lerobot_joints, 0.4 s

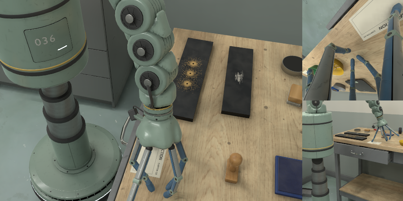R joints 4 24 -14 17 -17 9 -7, 654 53 37, 33 -16 -93, 69 71 12, 26, tips 0 -19 191, 140 -46 163, 11 16 192, -11 16 192, -137 -45 167. Torso joints 325. Camera 987 -172 776, -58 35 -74, 52 86 0
{"j1.pos": 3.8, "j2.pos": 23.9, "j3.pos": -13.6, "j4.pos": 16.6, "j5.pos": -17.0, "j6.pos": 9.0, "j7.pos": -7.0, "grip.pos": 14, "thumb_x.pos": 0.0, "thumb_y.pos": -19.2, "thumb_z.pos": 191.5, "index_x.pos": 140.2, "index_y.pos": -45.6, "index_z.pos": 163.5, "middle_x.pos": 11.3, "middle_y.pos": 15.5, "middle_z.pos": 191.7, "ring_x.pos": -11.3, "ring_y.pos": 15.5, "ring_z.pos": 191.7, "little_x.pos": -137.0, "little_y.pos": -44.5, "little_z.pos": 167.0, "t1.pos": 325.0}

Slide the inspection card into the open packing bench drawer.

{"j1.pos": 5.1, "j2.pos": 22.3, "j3.pos": -14.4, "j4.pos": 19.7, "j5.pos": -18.2, "j6.pos": 6.1, "j7.pos": -5.1, "grip.pos": 14, "thumb_x.pos": 0.0, "thumb_y.pos": -19.9, "thumb_z.pos": 191.0, "index_x.pos": 147.3, "index_y.pos": -47.9, "index_z.pos": 154.4, "middle_x.pos": 11.0, "middle_y.pos": 15.1, "middle_z.pos": 191.4, "ring_x.pos": -11.0, "ring_y.pos": 15.1, "ring_z.pos": 191.4, "little_x.pos": -138.6, "little_y.pos": -44.7, "little_z.pos": 165.8, "t1.pos": 324.9}
